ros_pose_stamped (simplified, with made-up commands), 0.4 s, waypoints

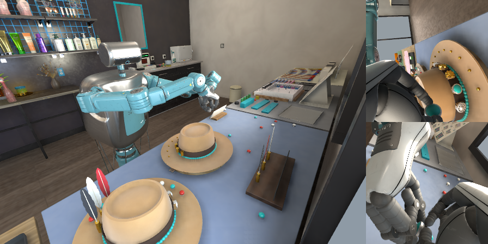R 626 89 964, -14 14 -98, 75 66 -1, 0, tips 17 39 106, 18 60 108, 6 45 63. L 618 101 964, 52 -53 -67, 72 69 0, 9, tips 15 -31 124, 15 -65 125, 7 -44 65. Base. Camera 849 -765 1320, -38 82 -44, 92 39 -6
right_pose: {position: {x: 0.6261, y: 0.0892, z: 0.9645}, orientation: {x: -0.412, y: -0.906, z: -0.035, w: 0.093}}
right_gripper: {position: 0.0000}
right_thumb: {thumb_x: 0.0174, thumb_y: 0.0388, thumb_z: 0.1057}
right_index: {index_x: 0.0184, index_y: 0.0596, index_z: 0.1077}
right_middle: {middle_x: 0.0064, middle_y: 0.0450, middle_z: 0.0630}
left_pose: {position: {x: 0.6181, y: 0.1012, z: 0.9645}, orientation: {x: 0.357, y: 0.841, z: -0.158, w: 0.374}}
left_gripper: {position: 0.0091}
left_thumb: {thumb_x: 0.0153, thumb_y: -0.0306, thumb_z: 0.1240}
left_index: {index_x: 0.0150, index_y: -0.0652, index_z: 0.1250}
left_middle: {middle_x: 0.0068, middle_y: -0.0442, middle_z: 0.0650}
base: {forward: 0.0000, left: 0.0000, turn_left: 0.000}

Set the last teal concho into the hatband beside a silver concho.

right_pose: {position: {x: 0.6260, y: 0.0892, z: 0.9645}, orientation: {x: -0.412, y: -0.906, z: -0.034, w: 0.093}}
right_gripper: {position: 0.0069}
right_thumb: {thumb_x: 0.0174, thumb_y: 0.0318, thumb_z: 0.1067}
right_index: {index_x: 0.0175, index_y: 0.0630, index_z: 0.1078}
right_middle: {middle_x: 0.0064, middle_y: 0.0440, middle_z: 0.0701}
left_pose: {position: {x: 0.6181, y: 0.1013, z: 0.9645}, orientation: {x: 0.357, y: 0.841, z: -0.158, w: 0.374}}
left_gripper: {position: 0.0000}
left_thumb: {thumb_x: 0.0164, thumb_y: -0.0440, thumb_z: 0.1201}
left_index: {index_x: 0.0170, index_y: -0.0515, index_z: 0.1212}
left_middle: {middle_x: 0.0068, middle_y: -0.0441, middle_z: 0.0630}
base: {forward: 0.0001, left: 0.0002, turn_left: 0.000}
